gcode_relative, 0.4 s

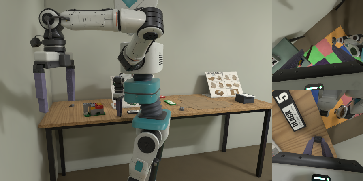R 261 -174 801, 0 0 -100, 5 100 0, 31. L 186 597 1092, 0 0 -100, 0 -100 0, 128. Base. Camera -221 1113 1257, 26 -95 -20, -96 -27 1

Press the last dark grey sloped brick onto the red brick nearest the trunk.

T1 G91 G1 X-0.2 Y0.2 Z6.4 A0.4 B-0.3 C-0.1 S0.0
